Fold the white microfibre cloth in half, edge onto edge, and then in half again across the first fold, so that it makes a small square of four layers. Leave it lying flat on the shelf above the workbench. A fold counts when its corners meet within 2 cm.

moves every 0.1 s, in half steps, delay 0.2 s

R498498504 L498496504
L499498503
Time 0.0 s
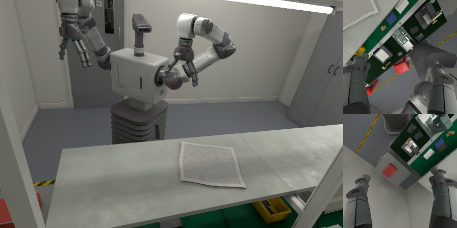C529 R405570474500600500588500453126t500425646i512574647m488574647e385542563 L520582485500600500412500547126t500575645i512426647m488426647e578553553

L506498501498498501500
L515496497498496504500
L525496490497496507500
L534496486496494508500
L544498482496490508500e525534497
L551502479495490511500e530542494
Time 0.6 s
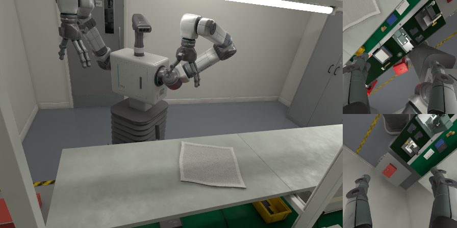C529 R405570474500600500588500453126t500425646i512574647m488574647e385542563 L524582483496600499410497544126t500575645i512426647m488426647e581557553

L559508473495488513500e531550493
L564514470496488515500e532556490
L568522465497486514500e531562486
L569528462497486514500e530564480
L565538457500488514500e528570473
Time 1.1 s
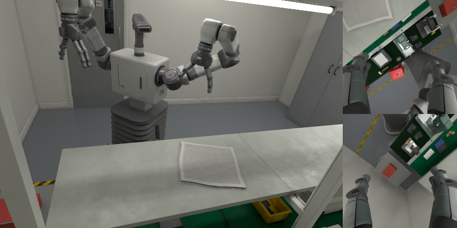C529 R405570474500600500588500453126t500425646i512574647m488574647e385542563 L539585475484599494407487535126t500575645i512426647m488426647e590571551

L559544455500490514500e523570467
L554552451501490512500e518572459
L544558448504490509500e511570453
L533562446506492508500e505566448
L521562442505496504500e499560442
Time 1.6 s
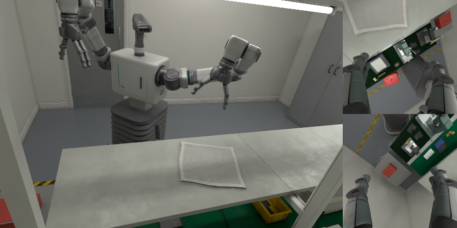C529 R405570474500600500588500453126t500425646i512574647m488574647e385542563 L555598461472596493407474524126t500575645i512426647m488426647e596590542

R499496506 L511560442506498501500e493552437
L501558438507498500500e487546436
L494550439505498497500e481534430
L486542441504500492500e478524433
L480532443505502489500e475516432
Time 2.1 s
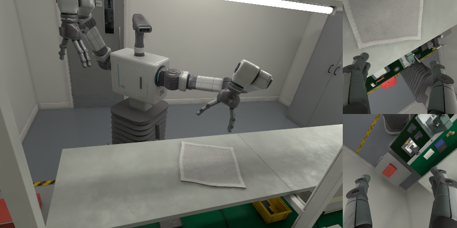C529 R405570474500600500588500453126t500425646i512574647m488574647e385542564 L559615444468595498407469519126t500575645i512426647m488426647e593604526

L480522446504502488500e471504437
L480514450503500486500e470498443
L481506455501500484500e468492447
L484496460500500483500e469488451
L489490466497500482500e469486458
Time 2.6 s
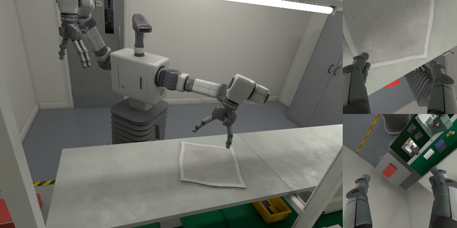C529 R405570474500600500588500453126t500425646i512574647m488574647e385542564 L555623429479598502404479519126t500575645i512426647m488426647e585605509

Re505504494 L491486470497500482500e474478467
L493482473499498484500e472474471
L497474475497496485500e475474474
L497476482496498488500e480478478
L500484490498498490500e485482486
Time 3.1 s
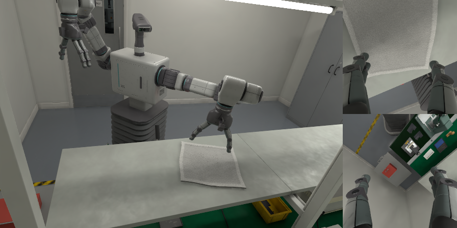C529 R405570474500600500588500453126t500425646i512574647m488574647e385541564 L553620418495600501402495518126t500575645i512426647m488426647e578599501

L501484494499498491500
L502488499
L498494501499500498500
L498496501
hold
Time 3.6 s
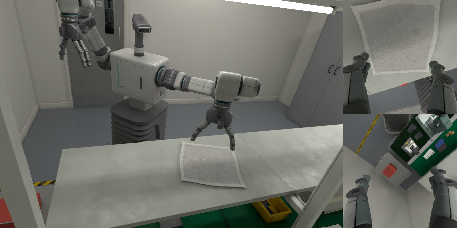C529 R405570474500600500588500453126t500425646i512574647m488574647e385542564 L553617416501600500401500517126t500575645i512426647m488426647e576597499

L498496504
hold
L499500506t500494500i500506500m500506500
L499510506t500489500i500511500m500511500
L499522503t500488500i500512500m500512500
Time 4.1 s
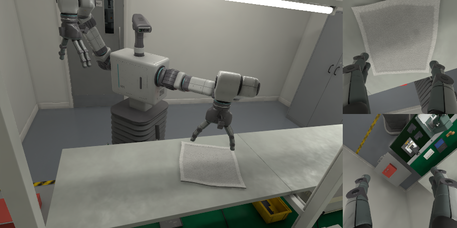C529 R405570474500600500588500453126t500425646i512574647m488574647e385542564 L553617416501600500401501517126t500574646i512428647m488428647e576597499

L499528503t500490500i500511500m500511500
L499532503t500493500i500511500m500511500
L498532504t500495500i500511500m500511500
L498528504t500495500i500504500m500504500
L499522506t500494500i500504500m500504500
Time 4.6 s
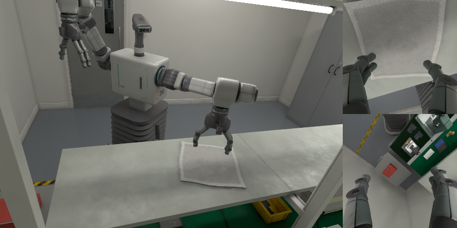C529 R405570474500600500588500453126t500425646i512574647m488574647e385542564 L553625416501600500401501517098t500559646i512444647m488444647e578600500

L501514504t500501500i500502500m500502500
Lt500494501i500509500m500509500
Lt500499500i500501500m500501500
Lt500495500i500503500m500503500
Lt500498499i500497500m500497500
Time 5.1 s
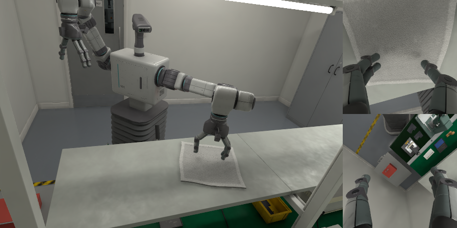C529 R405570474500600500588500453126t500425646i512574647m488574647e385542564 L553630416501600500401501517084t500554647i512453647m488452647e579601501

L498496504
hold
L496494505
L497492507
hold
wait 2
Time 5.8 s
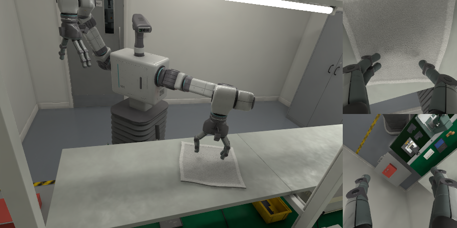C529 R405570474500600500588500453126t500425646i512574647m488574647e385542564 L553629416501600500401501517083t500551646i512450647m488450647e579601502

L499500503
L499504503
L498508504
L498508504
L499508503
L499508503
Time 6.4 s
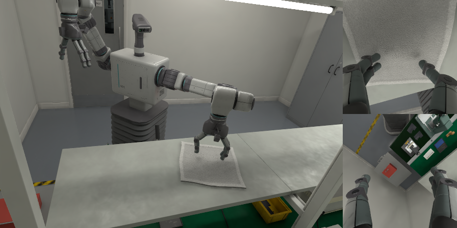C529 R405570474500600500588500453126t500425646i512574647m488574647e385542564 L553631416501600500401501517083t500551646i512450647m488450647e580601502

L499508506
L499508506
L499508503
L499508503
L499508503
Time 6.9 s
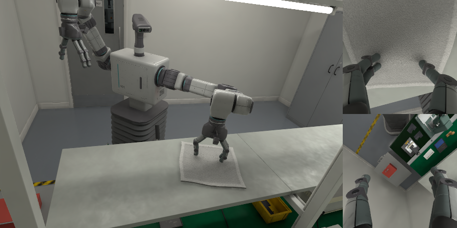C529 R405570474500600500588500453126t500425646i512574647m488574647e385542564 L553634416501600500401501517083t500551646i512450647m488450647e580602502

L499508503
L499496503t500501500
hold
hold
hold
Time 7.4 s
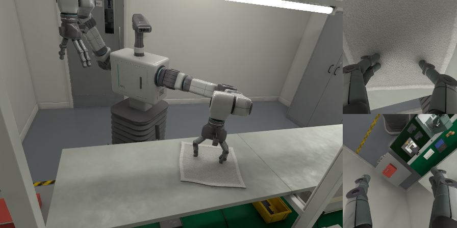C529 R405570474500600500588500453126t500425646i512574647m488574647e385542564 L553635416501600500401501517084t500551646i512450647m488450647e580602502

hold
hold
hold
Re485516486
Re471524479
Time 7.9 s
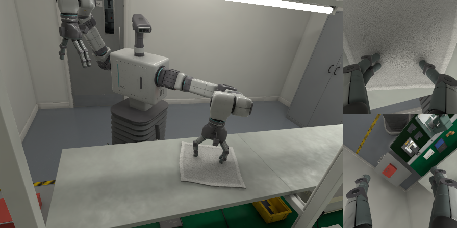C529 R405570474500600500588500453126t500425646i512574647m488574647e385542564 L553635416501600500401501517084t500551646i512450647m488450647e580602503

Re469528476
Re473530475 Li500500499m500500499
Re476534473
Re481534472
R501498504t500502500i500498500m500498500e482534474 L498496504m500499500
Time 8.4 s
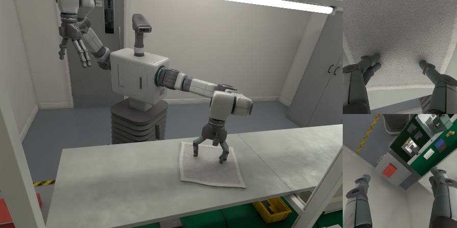C529 R405570474500600500588500453126t500425646i512574647m488574647e376548559 L553635416501600500401501517084t500551646i512450646m488450646e580602503

R505506504494504495500t500508500i500492500m500492500e473522489 L484496501500496500500i500499500
R513514501488508489500t500512500i500488500m500488500 L468498500500492500500
R516518501484510487500t500511500i500489500m500489500 L456498499500490500500i500500501
R520518501484510487500t500508499i500490499m500490499 L448496499500488500500
R523522498485510486500t500506500i500489500m500489500 L444496497500486500500t500501500m500500501
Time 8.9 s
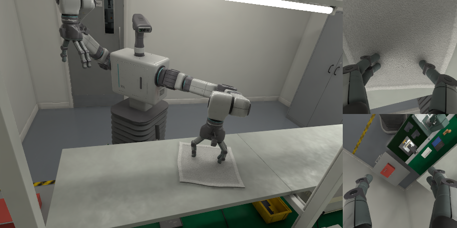C529 R408573473506600492586491449108t500436646i512562647m488562647e367553559 L547635416501600500401501512085t500551646i512449646m488449646e579602501

R527526496485510486500t500505500i500489500m500489500 L441498495500486500500
R531528496483510485500t500506500i500488500m500488500e466520504 L435498494500484500500
R532528497483510485500t500507500i500489500m500489500e468520503 L432498496500482500500
R534530496484512487500t500508500i500489500m500489500 L426498495498482501500t500502500m500501500
R534530496484512487500t500509500i500488500m500488500 L423496495498482501500
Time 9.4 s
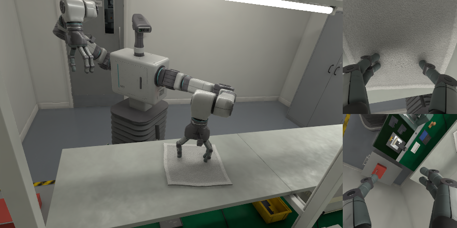C529 R415580471516596478579475445085t500445646i512547647m488547647e357557562 L533635414501600501400501499085t500551646i512449647m488449647e573599495

R535534495484510487500t500509500i500488500m500488500 L424498496500482500500i500501500
R537536494484510487500t500509500i500489500m500489500 L423498495500482500500
R540536494485510486500t500509500i500495500m500495500 L423498495500480500500
R543536495484510484500t500510500i500496500m500496500 L422498493500480500500m500500499e456486472
R543538495483510485500t500512500 L422498493498480501500i500501500e453484471
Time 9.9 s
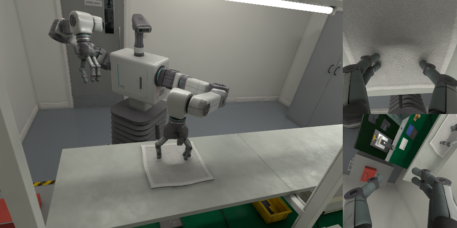C529 R425589468523590462569458442056t500458646i512531647m488531647e351560563 L512635412501600501402501482085t500552646i512450647m488450647e563597487

R544540494483510485500t500504499i500494499m500494499 L423496495498482501500
R544542494484510487500t500502500i500499500m500499500e501506494 L424498496500482500500
R544538494484510487500t500502500i500499500m500499500 L429498496500482500500m500500501
R546538493484510487500t500511498i500494499m500494499 L434498497500484500500
R546542493484510487500t500502500i500501500m500501500 L437496497498484501500
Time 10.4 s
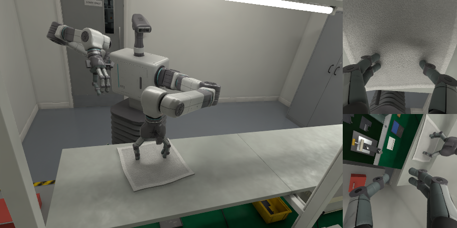C529 R437600465530579447557441443042t500467646i512527647m488527647e350561563 L492635410501600501406501465085t500552646i512450647m488450646e550593480

R546542493483510485500t500501500 L440498498498486501500t500501499
R544540494483512485500t500497501 L447498498500488500500
R544540494483512485500 L452498497500488500500
R543540492484510487500 L460496498500490500500
R543542492484510487500 L474488501t500500501
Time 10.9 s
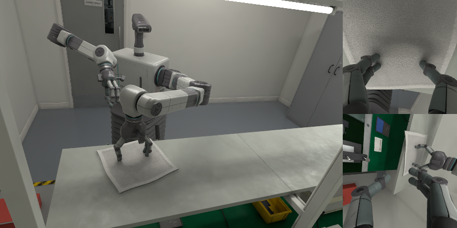C529 R450611462532566433544426448039t500471645i512527647m488527647e353565558 L476635408501600501412501453085t500552645i512450647m488450647e539592475

R543540492483510485500e516554457 L491480501498498501500t500497501i500502500m500502500
R541538493483510485500e516562457 L511472502498496501500t500491501i500508500m500507500
R540534494484510487500 L527470501498494501500t500488500i500512500m500511500
R539538493483510485500 L544472496500494500500i500512500m500511500
R536534492481510486500 L556478493500494500500t500494500i500512500m500512500
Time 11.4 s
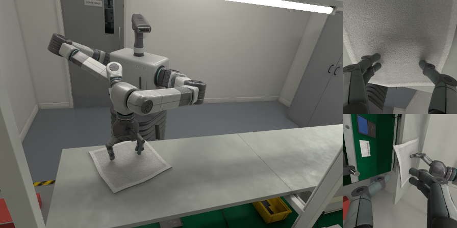C529 R461623458533552421529415456039t500471646i512528647m488528647e358580546 L474631408500600501415501448076t500547646i512454647m488453647e538591475

R533534492484512487500 L566482491499494498500t500496500i500512500m500512500
R530532491484512487500e531566471 L574486490499494498500t500491500i500511500m500512500
R529532492483510485500e532564476 L578490490500494500500t500488500i500505500m500506500
R524530493484510487500 L575494492498496501500t500489500i500504500m500505500
R520526494487506492500 L570498493498494501500t500493498i500508498m500508498
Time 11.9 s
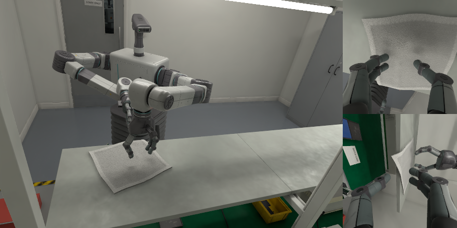C529 R471633455529533410512406469039t500471646i512528647m488528647e365599538 L493627404500600501418501443044t500533646i512472647m488472647e546591478

R517526493 L566502493500494500500t500499500i500502500m500502500
R513522491 L551508494500496500500t500499500
R509520492 L538512495t500500501
R504510495 L522508500499498498500m500499500
L507500503
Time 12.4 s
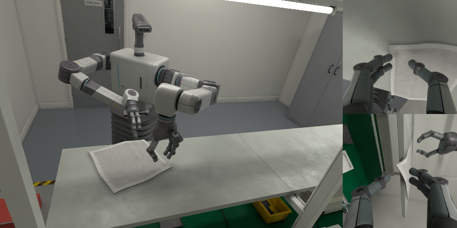C529 R476640452528527408508404474039t500471646i512528647m488528647e370608535 L508629401499600500420500440035t500527645i512475647m488475647e554593481

hold
hold
hold
hold
R499496506
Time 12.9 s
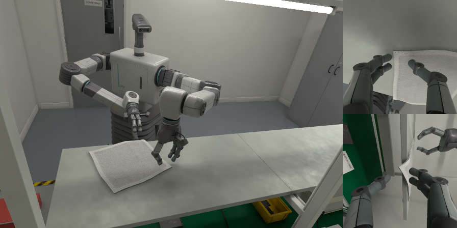C529 R476641451528527408508404474039t500471646i512528647m488528647e371608535 L510630401500600500421500439035t500527646i512475647m488474647e554593482

R497494507
hold
hold
hold
R505498494e514498495 L501500504
R510500483e522498492 L501504504500502500500
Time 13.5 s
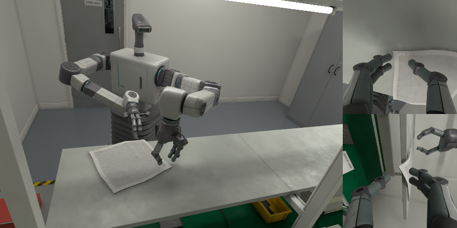C529 R476641452528527408508404474039t500471646i512528647m488528647e370608535 L510630401500600500421500439035t500527646i512475647m488474647e554593482

R513498474e528502491 L501510504
R513498469t500503500i500497500m500497500e526506492 L499512503
R509496472i500498500m500498500e524504493 L499510503
R506498477t500509498i500493499m500493499e518504495 L499510506
R504496485t500504500i500496500m500496500e517504496 L499506506
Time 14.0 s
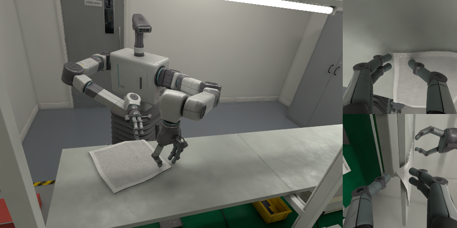C529 R479641444528527408508404474036t500473646i512526647m488526647e376608533 L510633401500600500420500440035t500527646i512475647m488474647e555594482

R503496493t500505500i500495500m500495500e512504496 L498504504
Rt500503501i500496501m500496501e506502498 L498500504
Rt500504500i500496500m500496500 L501502504
R497496502499502498500t500505500i500495500m500495500 L499498503
Rt500505500i500494500m500494500
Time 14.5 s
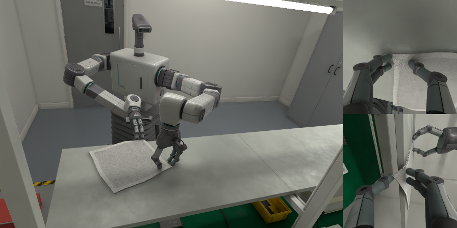C529 R480641441528527408508404474022t500480645i512520647m488520647e377608533 L510635401500600500420500440035t500527646i512475647m488474647e555595482

R499498503500500500500t500505500i500495500m500495500
Rt500505500i500495500m500495500
Rt500505500i500495500m500495500
Rt500505500i500495500m500495500
Rt500505500i500494500m500494500 L499500503
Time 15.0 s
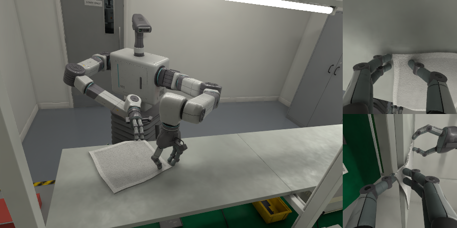C529 R480641441527527408508404474008t500488645i512512647m488512647e377608533 L510635401500600500420500440035t500526646i512475647m488474647e555595482

Rt500505500i500494500m500494500 L499502503t500496500i500504500m500504500
Rt500505500i500494500m500494500 Lt500495500i500505500m500505500
Rt500505500i500494499m500493499 L501502504i500505500m500505500
Rt500506499i500492499m500492499 Lt500495500i500505500m500505500
Rt500509496i500492496m500492496 L501504504t500495500i500504500m500505500
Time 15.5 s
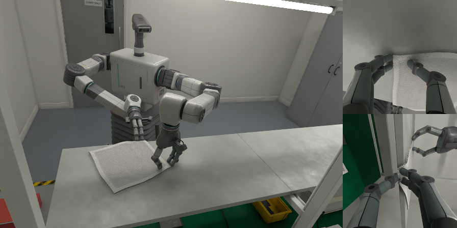C529 R480641441527527408508404474000t500492647i512507648m488508648e377608533 L510635401500600499420499440027t500523645i512479647m488478647e555595482

Rt500518491i500485493m500484493 Lt500494499i500505499m500504499
Rt500526484i500478488m500478488 Lt500485495i500511496m500511496
Rt500526485 Lt500479491i500516494m500516494
Lt500481491i500515494m500515494
L502500503t500486494i500512496m500512496
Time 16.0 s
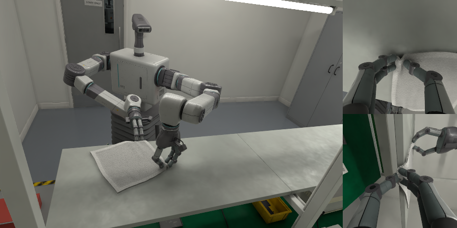C529 R480641441527527408508404474000t500493646i512505647m488505648e378608533 L510636401500600500420500440002t500509642i512490644m488490644e555595482

L501500504
L501502504i500511496
Lt500486493i500512495m500512495
L501504502m500513495
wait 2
Li500513495
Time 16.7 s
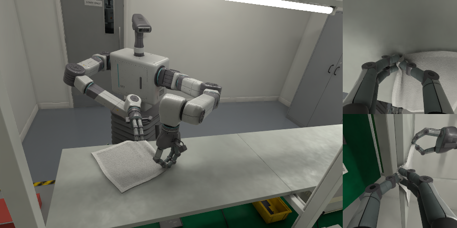C529 R480641442527527408508404474000t500494646i512505648m488505648e378608533 L510636401500600500420500440000t500508642i512492644m488491644e555595482

Lt500485493
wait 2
Lm500513494
R499492503501500497500 L499500503500498500500
R498478504503502491500 L499486503500490500500
R492460503505506479500e494498502 L497468499500486500500
R489440498513512459500e490508502 L492450496498490501500t500484492i500514494m500514494
R485426493518518441500e492524503 L485438496
R479424488519520433500e492534503 L483436493498500501500
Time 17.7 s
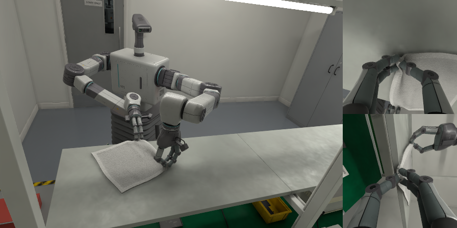C529 R479635441527527408496404471000t500494646i512505647m488505647e375609533 L510632400499600500424499435000t500508642i512492645m488491645e554593481

R474426479522520429500e495538503 L478436486497500502500
R466448472522520429500e501550504 L475458478497500502500
R462466466520522428500e505556507 L469472473497500502500
R455486460520522428500e507562507 L464488469497500502500
R452502458522522429500e510568510 L462502466497500502500
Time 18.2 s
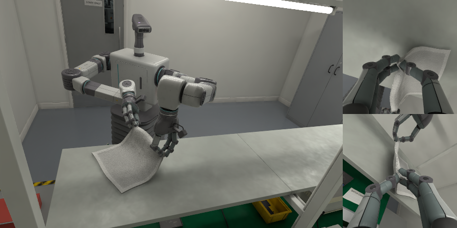C529 R473619435528527408436434461000t500494646i512505647m488505647e374620535 L505619395497600498425496434000t500508643i512492645m488491645e543587478

R450514456521520432500e514570513 L461516464497500502500
R453524457519518436500e517564515 L462526466497500502500
R457536462514516447500e517558515 L465538471497500502500
R463538467510514459500e516548513 L470538477497500502500
R471536476507508471500e514536510 L479538483m500514494
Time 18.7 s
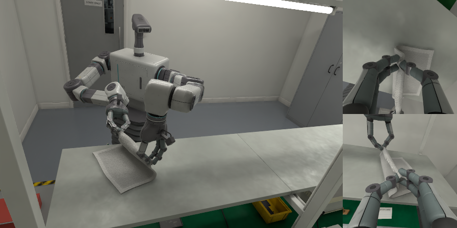C529 R459624422528527408405497470000t500494646i512504647m488504647e376637538 L494624384495600496425493434000t500508643i512492645m488491645e528588473

R480528485503504483500 L485530489496500501500
R484516491501502494500 L489518495
R491512497 L493512500496500501500t500483491
Li500514493
hold
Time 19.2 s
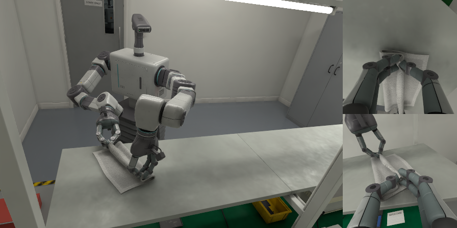C529 R454631417528527408404512475000t500494646i512504647m488504647e378643541 L490632380494600494425491434000t500508643i512492645m488491645e524592472

R499496503 L499496506
hold
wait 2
L500496507
hold
hold
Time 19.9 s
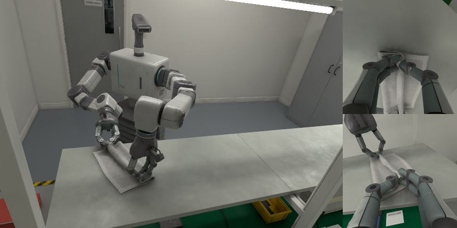C529 R454631417528527408404512475000t500494646i512504647m488504647e378643541 L490632380494600493425491435000t500508643i512492645m488491645e524592472

R484490491 L487490495491500501500
R472484481 L475486485485500503500
R472492481 L474494484488500504500
R478506486t500524486 L479506488t500484492i500514494
R485508493t500513491i500490494m500490494e501494497 L488506496t500494496i500504497m500504497
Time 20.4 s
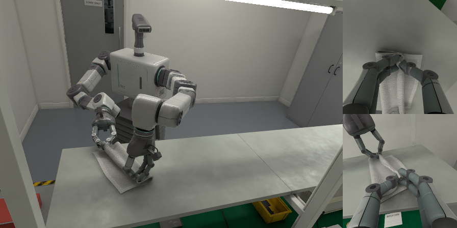C529 R450630413528527408404512475000t500494646i512504647m488504647e377641540 L486631377492599486425485436000t500508643i512492645m488492645e524592472

R493500497t500493498i500509499m500509499e501492497 L496500501t500515501i500485501m500485501
R494496499t500481499i500517499m500516499e502494496 L497496502498500501500t500529503i500478502m500478502
R494498499t500476500i500524500m500525500 L495496503497500502500t500530503i500471502m500474502
R491494501t500481501i500520500 L493496500497500502500i500480501m500480501
R491492504t500491501i500511501m500511501 L492494498497500502500t500508500m500489500
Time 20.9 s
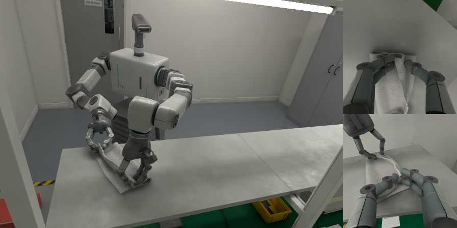C529 R447632411528527408404512475021t500479645i512518646m488518646e376641540 L484632375491598484425483436041t500531646i512473647m488473647e521592472

R487494509i500503500 L489496498495500503500
R484494516t500500501 L492496498493500505500
R483492529t500501500m500499500 L493492500495500503500
R482490541 L492486498495500503500
R475486549e462506519 L490476500495500503500
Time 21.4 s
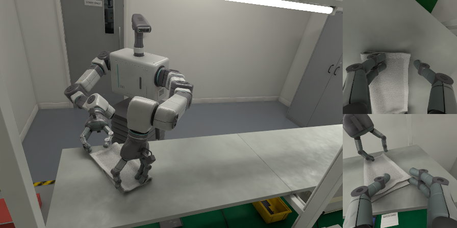C529 R444631414528527408404512475041t500470646i512528646m488529647e373642542 L482632373488597481426478436060t500539646i512462647m488462647e521593472

R473484553e458504520 L490466502494496502500t500497500i500503500m500503500
R473484548e462504519 L489460512498476501500t500495500i500505500m500505500
R473488538e468504517 L487464524505454504500t500495500i500505500m500505500
R464482529e467496516 L477468538508442504500t500495500i500505500m500505500
R454480525e462492519 L471476549509440503500t500496499i500503499
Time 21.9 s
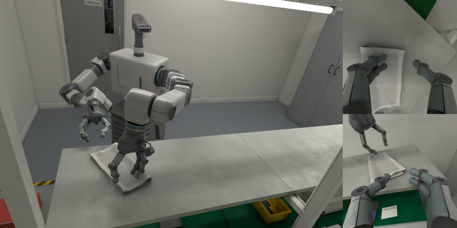C529 R437628425528527408404512475040t500471646i512528646m488528647e362644548 L479624374489597477439476425052t500535646i512466647m488466647e520589472

R441474517e458486520 L463482559509440503500t500489497i500509498m500509498
R433468512e456478518 L458486566509440503500t500497500i500502500m500502500
R429466506e456474518 L457492571509442503500t500502501m500499500
R431464502e461472515 L455496572511442502500m500497501
R433466498e466470514 L455502572511440502500
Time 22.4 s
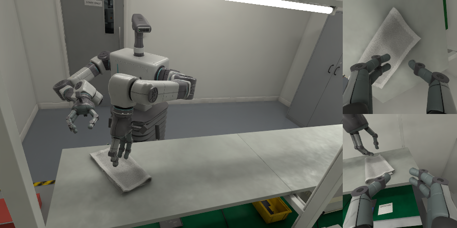C529 R421621429528527408404512475040t500471646i512528646m488528647e350640553 L469620389498598482489482402041t500529645i512471646m488471646e525586474

R433466495e469470514 L455506572509440503500t500501500i500499500
R438468494e472470512 L457510568511440505500
R445474494 L459514564511440505500
R452474494 L464520557509442503500
R461478496 L471524549509444503500
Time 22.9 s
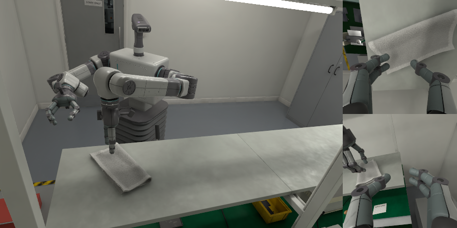C529 R405613427528527408404512474040t500471646i512528646m488528647e341633558 L458623407502600492543491410045t500532646i512470647m488470647e525586473

R478486500 L479530536507462503500
L487530524
L495518513
hold
hold
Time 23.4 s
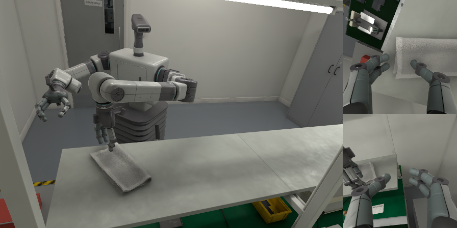C529 R399611426528527408404512475040t500471646i512528646m488528647e339630559 L453631415503600497566496425045t500532646i512470647m488470647e526589473

L498496504
hold
hold
hold
L498498501
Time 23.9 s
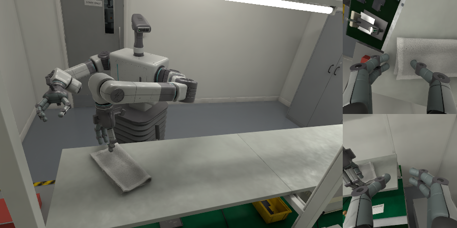C529 R399611426528527408404512475040t500471646i512528646m488528647e339630559 L453631415503600497566496425045t500532646i512470647m488470647e526590473

hold
L499496503
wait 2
L501500494
L502508479
L502516474
L499522488
